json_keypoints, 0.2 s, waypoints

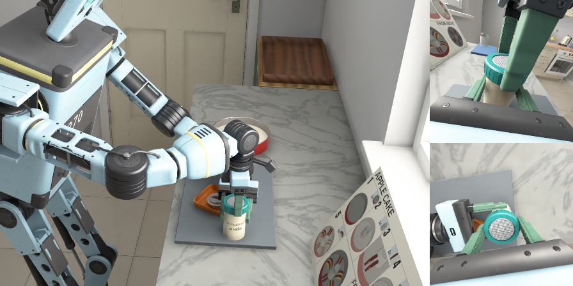R 580 -99 119, 0 0 -100, 27 -96 0, 68. L 578 -102 75, 11 -97 -20, -99 -11 -1, 58. Camera 775 -1301 1045, -18 84 -52, 97 23 3
{"right": {"points": [579.8, -98.7, 239.4, 568.5, -56.6, 119.2, 592.2, -141.5, 119.6]}, "left": {"points": [564.7, 15.1, 99.1, 538.9, -105.9, 74.2, 616.7, -97.3, 75.1]}}

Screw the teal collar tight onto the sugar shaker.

{"right": {"points": [579.1, -99.1, 237.4, 587.1, -62.6, 116.9, 570.4, -138.4, 117.9]}, "left": {"points": [565.1, 15.8, 99.2, 545.0, -104.8, 74.5, 612.5, -96.9, 74.9]}}
